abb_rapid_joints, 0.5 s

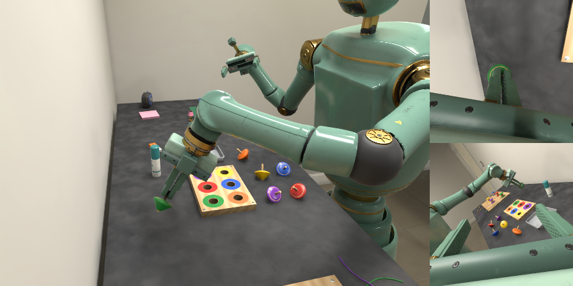R joints 7 32 48 127 -90 107 -53, 368 -314 1045, 42 91 -7, 84 -41 -35, 110. L joints 91 32 -77 83 -147 88 -84, 687 178 894, 49 -5 -87, -82 31 -48, 5. Torso joints 227. Camera 737 749 1290, -23 -87 -44, -97 25 2
T_ROB_R: MoveAbsJ [7.2,32.1,48.4,127.2,-90.5,106.6,-52.6], vmax, fine, tool0;
T_ROB_R: g_MoveTo 110.0;
T_ROB_L: MoveAbsJ [91.2,32.4,-76.8,83.2,-147.4,88.5,-83.7], vmax, fine, tool0;
T_ROB_L: g_MoveTo 4.7;
Set_torso [227.2];

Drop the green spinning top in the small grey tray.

T_ROB_L: MoveAbsJ [96.9,31.4,-77.3,86.8,-145.3,94.1,-84.9], vmax, fine, tool0;
T_ROB_L: g_MoveTo 0.0;
